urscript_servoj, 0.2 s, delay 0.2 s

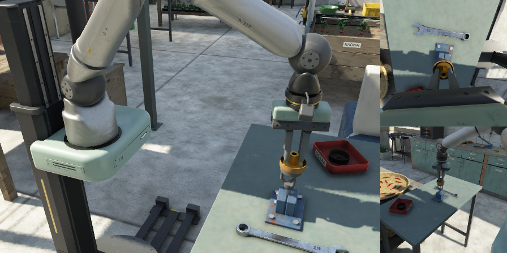R joints 18 34 20 88 -13 60 81, 605 -44 159, 0 0 -100, -97 -23 0, 19. Torso joints 485. Camera 625 -705 576, -32 82 -48, 93 36 -2
servoj([0.3186, 0.5963, 0.3482, 1.5340, -0.2238, 1.0497, 1.4199])
rq_move(212)
set_torso([0.485])

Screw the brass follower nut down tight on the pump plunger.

servoj([0.2005, 0.5770, 0.1790, 1.5350, -0.1147, 1.0394, 2.1491])
rq_move(255)
set_torso([0.484])
